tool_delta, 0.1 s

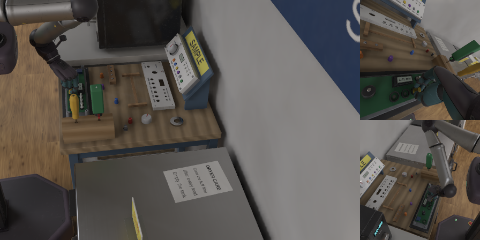R -388 1151 1516, 0 100 0, 88 0 -47, 7, tips 15 35 124, 24 56 126, 6 57 126, -10 41 61, -21 40 55. Base. Camera 1209, 3 65 76, 100 -5 0

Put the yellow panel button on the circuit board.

R500501502495498500493t500505499i499497499m500497499r500500500l500500500 B500500500
